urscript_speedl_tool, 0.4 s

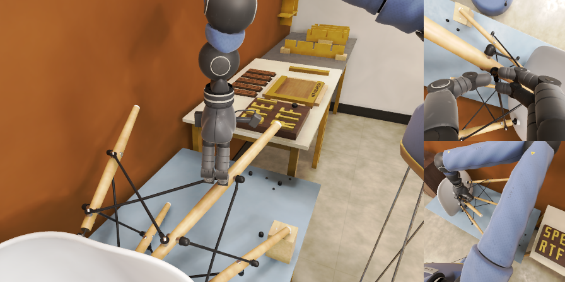R 14 453 607, 1 100 0, -15 0 -99, 8, tips 0 -17 159, 15 15 161, -15 12 159. Base. Camera 889, 0 51 86, 100 0 0

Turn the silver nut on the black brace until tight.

speedl(in_tool([0.008, 0.008, 0.000, -0.03, 0.04, -1.65]), a=5)
rq_move(241)
set_thumb([0.000, 0.000, 0.000])
set_index([0.000, 0.000, 0.000])
set_middle([0.000, 0.002, 0.001])
set_base([0.000, 0.000, 0.000])
